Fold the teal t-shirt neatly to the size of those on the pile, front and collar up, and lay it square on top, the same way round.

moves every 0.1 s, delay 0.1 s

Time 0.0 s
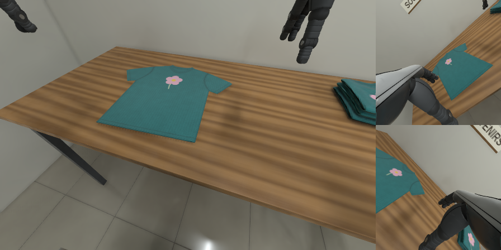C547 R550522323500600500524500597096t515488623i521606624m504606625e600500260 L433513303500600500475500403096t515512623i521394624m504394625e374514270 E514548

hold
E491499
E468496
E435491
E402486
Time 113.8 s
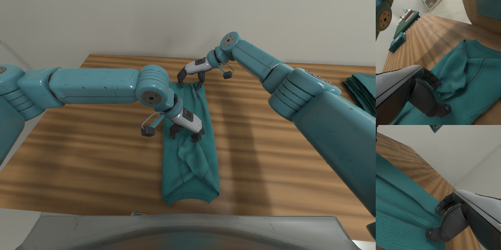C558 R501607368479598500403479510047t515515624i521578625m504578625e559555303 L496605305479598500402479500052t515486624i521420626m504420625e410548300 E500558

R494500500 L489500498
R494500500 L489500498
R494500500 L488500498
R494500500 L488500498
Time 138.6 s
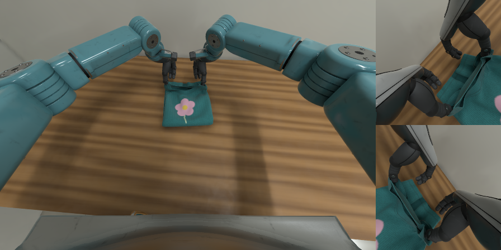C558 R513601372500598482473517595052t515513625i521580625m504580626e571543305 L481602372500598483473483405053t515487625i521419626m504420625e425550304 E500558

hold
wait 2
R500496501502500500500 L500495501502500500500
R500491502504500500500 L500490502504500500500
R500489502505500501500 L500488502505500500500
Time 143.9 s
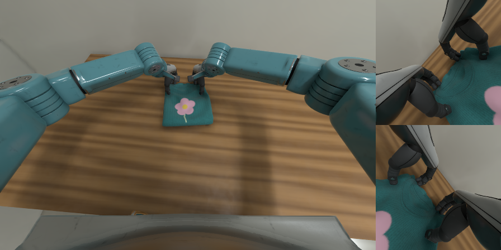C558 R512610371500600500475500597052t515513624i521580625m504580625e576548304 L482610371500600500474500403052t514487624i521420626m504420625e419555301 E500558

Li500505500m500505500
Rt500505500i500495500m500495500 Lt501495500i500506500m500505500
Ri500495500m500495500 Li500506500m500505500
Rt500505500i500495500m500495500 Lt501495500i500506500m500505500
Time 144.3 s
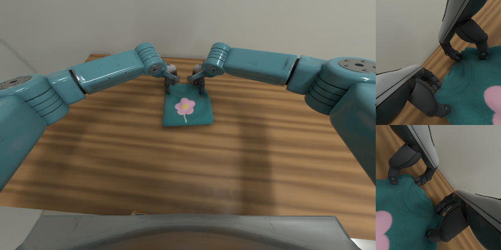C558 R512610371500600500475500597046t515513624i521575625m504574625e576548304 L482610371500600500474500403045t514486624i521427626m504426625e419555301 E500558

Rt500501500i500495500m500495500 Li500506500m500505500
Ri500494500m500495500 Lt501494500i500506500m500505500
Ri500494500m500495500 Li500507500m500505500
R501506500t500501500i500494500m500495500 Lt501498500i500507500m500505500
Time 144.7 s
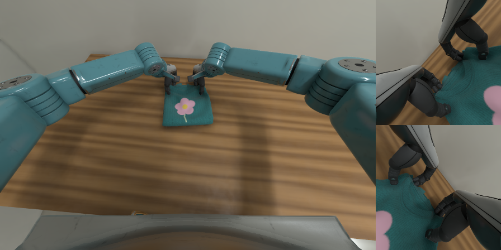C558 R512610371500600500475500597041t515513624i521570626m504568625e576548304 L482610371500600500474500403038t514486625i521434626m504432625e419555301 E500558

Ri500494500m500495500 Li500507500m500505500
Ri500493500m500495500 Li500507499m500505500
Ri500493500m500495500 Lt501498500i500508499m500505500
Ri500492499m500494500 Li500507499m500505500
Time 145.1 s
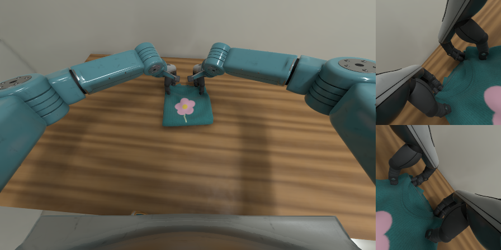C558 R512610371500600500475500597035t515513624i522564626m504562626e576548304 L482610371500600500474500403032t514487624i521441626m504438625e419555301 E500558

Ri500492499m500494500 Li500506500m500505500
Ri500492499m500494500 Li500506500m500505500
Rm500494500 Li500506500m500505500
Ri499494500m500494500 Li500507498m500506500
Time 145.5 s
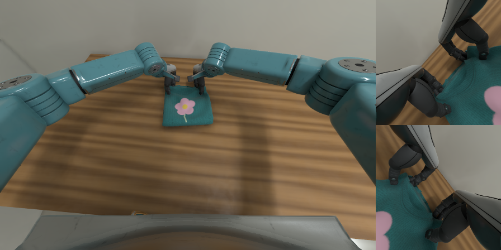C558 R512610371500600500475500597028t515512624i522556626m504555626e576548304 L482610371500600500474500403026t514487624i521448626m504444626e419555301 E500558

Ri499494499m500494499 Lm500506500
Ri500493499m500494499 Lm500506499
Rt501511500i500494498m500498499 Lt501493500i500499500m500502499
Rt502525497i499487495m500495497 Lt502481497i499506497m500504497
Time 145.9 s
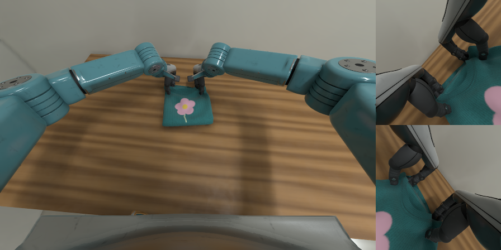C558 R512610371500600500475500597023t515512624i522551626m504549625e576548304 L482610371500600500474500403021t514487624i521453625m504450626e419555301 E500558

Rt503538491i497479490m501490495 Lt503467493i498515493m500508495
Rt504540487i496477488m501488494 Lt504459488i497521489m501512494
Rt503535487i496479488m500488494 L499505501
Rm499489494 Lt503467488i498518490m502510496
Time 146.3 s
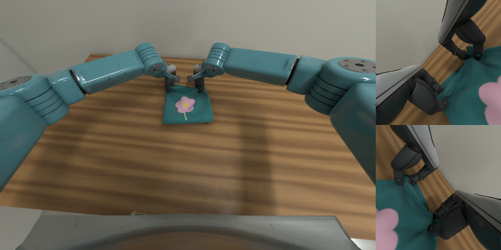C558 R512610371500600500474500597006t516525624i521546624m506546624e576548304 L482610371500600500474500404004t516475624i520457623m503455623e419555301 E500558

Rt503535487 Lt503465487
Lt503465486
Rt503536486 Lt503464486m502509495
Lt503463486
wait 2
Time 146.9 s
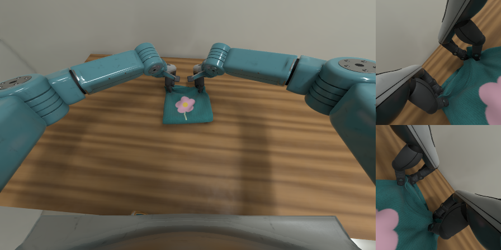C558 R512610371500600500474500597005t516526624i521546624m505546625e576548304 L482610371500600501474500404002t516473624i521456623m504455624e419555301 E500558

hold
hold
hold
hold
Lt503464485
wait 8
R502504501 L499504501
R502501501 L499501500
R501499500 L499499500
R501497499 L499496500i497519489
R501494499 L499494499
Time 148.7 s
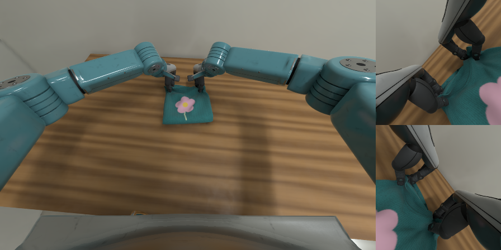C558 R512609370500600500474500597005t516526624i521546624m505546625e577548303 L482609370500600500474500404002t516473624i521456623m504455624e418555301 E500558

R501493499 L499492499
R501492499 L499491498
R501491498 L500491498
R501489497 L500490497
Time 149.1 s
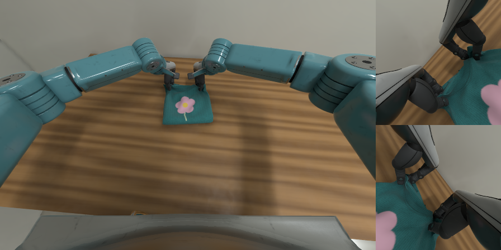C558 R512606370500600500474500597005t516527624i521546624m505546625e578546303 L482605370500600501474500403002t516473624i521456623m504455624e417553301 E500558

R501489496 L500489496
R500488496e504490501 L500488496
R500488495 L500487495
R500487494 L499487495
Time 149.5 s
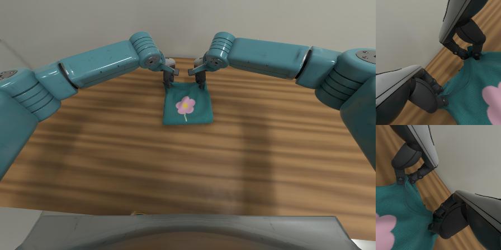C558 R513600368500600501475500597005t516527624i521546624m505546625e580542303 L482600368500600501474501403002t516473624i521456623m504455624e416551301 E500558

R500487495 L500487495
R500491497 L500492497
hold
hold
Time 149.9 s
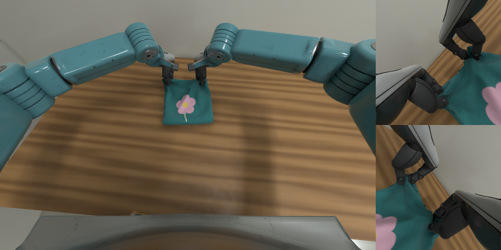C558 R512596366500600501475500597005t516527624i521546624m505546625e581540303 L482596366500600501474501403002t516473624i521456623m504455624e415550301 E500558

hold
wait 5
R501498499 L500497498
R501494497 L500493496
R500489494 L500489494
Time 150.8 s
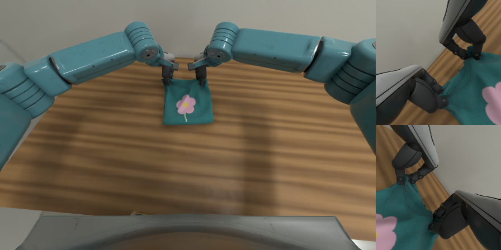C558 R513595365500600500475500597005t516527624i521546624m505546625e581540303 L482594365500600501474500403002t516473624i521456623m504455624e414549301 E500558

R500486492 L500487492e496491500
R500484491 L499484491
R500482490 L499483490
R501483489 L500483489
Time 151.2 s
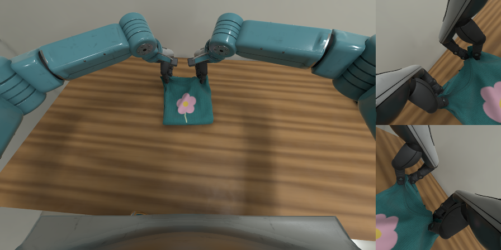C558 R512588362500600501475500597005t516527624i521546624m505546625e583537303 L482588362500600501474501403002t516473624i521456623m504455624e412546301 E500558

R501483488 L500483488
R500483488 L500483488
R500484487 L500484487
R500485487 L500485487
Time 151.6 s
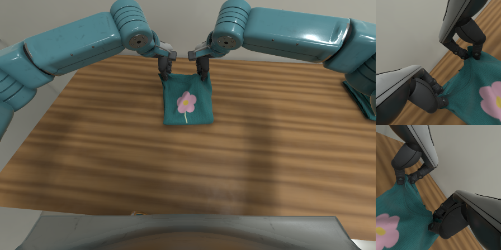C558 R513581356500600501475499597005t516527624i521546624m505546625e586533302 L482581356500600501474501403002t516473624i521456623m504455624e410543300 E500558

R500485486e504488498 L500485486
R500485485 L500485486
R500485485 L500485485
R500487486 L500487486
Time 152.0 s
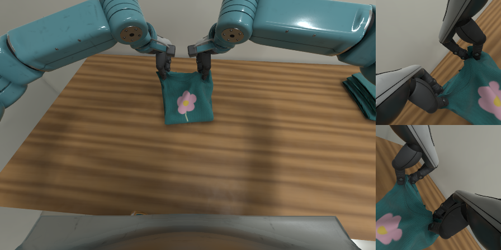C558 R513575350500600501475499597005t516527624i521546624m505546625e588529301 L482575350500600501474501403002t516473624i521456623m504455624e408540300 E500558

R500488488 L500489487
R500492490 L500492490499500500500
R500495493 L500494493
R501497497
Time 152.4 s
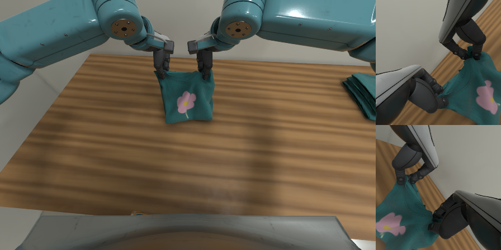C558 R512571346500600501475500597005t516527624i521546624m505546625e589527300 L482571346500600500474500403002t516473624i521456623m504455624e407538299 E500558

L500499499
hold
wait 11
R500498497 L500497498
R500495495 L500495495e498494499
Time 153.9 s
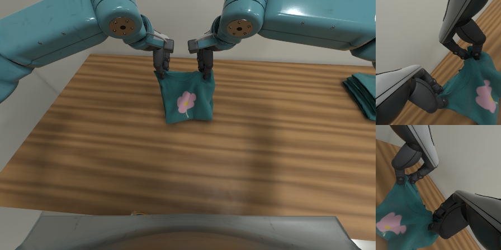C558 R513571345500600500475500597005t516527624i521546624m505546625e589527300 L482570345500600500474500403002t516473624i521456623m504455624e407538299 E500558

R500491492 L500491492
R500489490 L499489490
R500487488 L499487488
R500484488 L500484488
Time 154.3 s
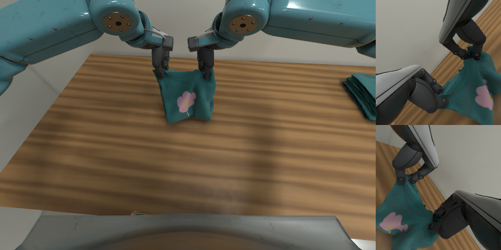C558 R512567342500600500475500597005t516527624i521546624m505546625e590524299 L482567342500600500474500403002t516473624i521456623m504455624e406535299 E500558

R500483488 L500483488
R500483489 L500483489
R501483490 L500482490
R500482491 L500482491
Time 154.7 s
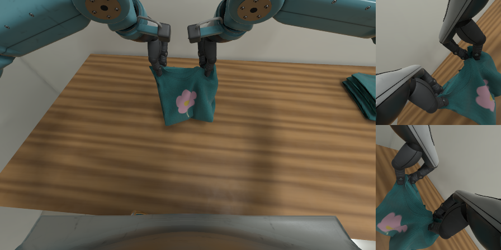C558 R512560337500600501475500597005t516527624i521546624m505546625e591520298 L482559337500600500474500403002t516473624i521456623m504455624e406531299 E500558

R500481492e501487497 L500482493
R500481493e500487497 L500482493
R500481494e500488497 L500481493
R500481494 L500480494
